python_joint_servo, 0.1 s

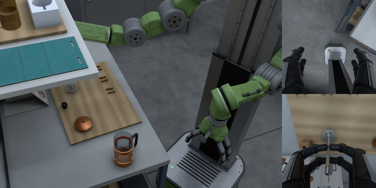R joints 41 34 18 52 132 131 24, 500 -563 957, 0 -1 -100, 39 92 -1, 1, tips 19 -9 130, 18 8 129, -18 6 129, -18 -5 129. L joints -8 -33 81 65 123 145 -141, 435 144 987, 1 -2 -100, -2 -100 2, 126, tips 18 74 147, 18 -74 147, -18 -74 147, -18 74 147. Torso joints 796. Base. Camera 1134 372 1901, -57 -44 -69, -65 76 4
right.servo_j([0.714, 0.597, 0.313, 0.912, 2.301, 2.288, 0.419])
right.gripper.move(0.001)
right.move_thumb(0.019, -0.009, 0.130)
right.move_index(0.018, 0.008, 0.129)
right.move_middle(-0.018, 0.006, 0.129)
right.move_ring(-0.018, -0.005, 0.129)
left.servo_j([-0.139, -0.577, 1.412, 1.129, 2.144, 2.536, -2.454])
left.gripper.move(0.126)
left.move_thumb(0.018, 0.074, 0.147)
left.move_index(0.018, -0.074, 0.147)
left.move_middle(-0.018, -0.074, 0.147)
left.move_ring(-0.018, 0.074, 0.147)
torso.move(0.796)
base.move(0.000, 0.000, 0.000)

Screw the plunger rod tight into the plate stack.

right.servo_j([0.734, 0.615, 0.253, 0.958, 2.303, 2.292, 0.914])
right.gripper.move(0.000)
right.move_thumb(0.019, 0.000, 0.124)
right.move_index(0.018, -0.006, 0.122)
right.move_middle(-0.018, -0.007, 0.121)
right.move_ring(-0.018, 0.008, 0.121)
left.servo_j([-0.140, -0.576, 1.413, 1.127, 2.143, 2.537, -2.454])
